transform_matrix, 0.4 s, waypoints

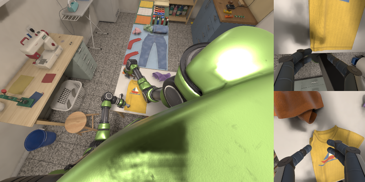R 572 -295 919, -15 -16 -98, -67 -71 22, 40, tips 0 -29 146, 12 28 147, -12 28 146. L 329 -65 918, -15 -16 -98, -68 -70 22, 41, tips 0 30 145, 12 -28 147, -12 -29 146. Base. Head -34 66. Camera 83 -35 1788, 33 -23 -91, -57 -82 0
right matrix: 0.725 -0.672 -0.152 0.572 -0.689 -0.707 -0.159 -0.295 -0.001 0.220 -0.975 0.919; gripper: 0.040; thumb: 0.000 -0.029 0.146; index: 0.012 0.028 0.147; middle: -0.012 0.028 0.146
left matrix: 0.721 -0.675 -0.153 0.329 -0.693 -0.704 -0.158 -0.065 -0.001 0.220 -0.976 0.918; gripper: 0.041; thumb: 0.000 0.030 0.145; index: 0.012 -0.028 0.147; middle: -0.012 -0.029 0.146
base: 0.000 0.000 0.000
head: -0.602 1.151

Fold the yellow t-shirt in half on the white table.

right matrix: 0.725 -0.689 -0.003 0.474 -0.689 -0.725 0.002 -0.394 -0.003 0.001 -1.000 0.930; thumb: 0.000 -0.030 0.145; index: 0.012 0.028 0.146
left matrix: 0.720 -0.693 -0.004 0.232 -0.693 -0.720 -0.003 -0.166 -0.001 0.005 -1.000 0.930; gripper: 0.040; middle: -0.012 -0.029 0.147
